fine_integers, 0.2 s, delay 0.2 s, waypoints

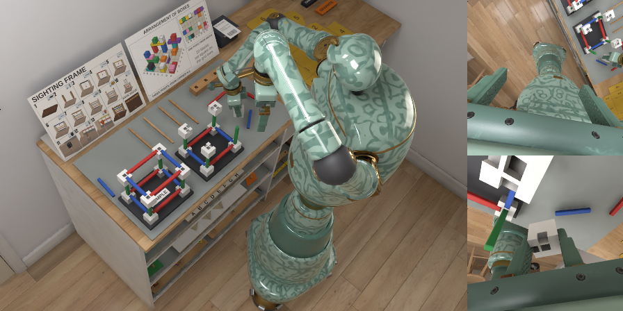R 311 -280 174, -26 0 -97, -4 -100 1, 38. L 326 123 674, 0 0 -100, 0 -100 0, 110. Base. Camera 508 889 1612, -10 -55 -83, -100 5 9
31051,-27971,17368,31139,-581,-4051,3768,32577,12288,67419,31407,17,-74,11000,0,0,0

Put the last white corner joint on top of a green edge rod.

31370,-24770,19572,31193,-5225,-4093,2726,32587,12277,67440,31402,28,-23,11000,-23,-28,4
